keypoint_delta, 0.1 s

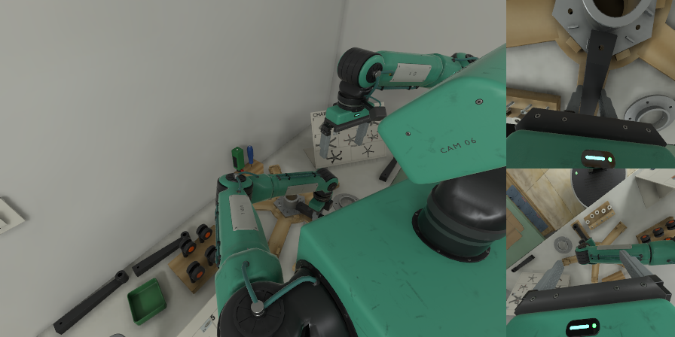R 223 384 528, 1 100 0, -91 1 -42, 110. L 230 809 623, -1 100 0, 66 1 75, 31. Base. Camera 852, -3 65 76, 100 5 0

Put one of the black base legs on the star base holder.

R500500500501500500501500500 L501500500509500512490500489 B500500500
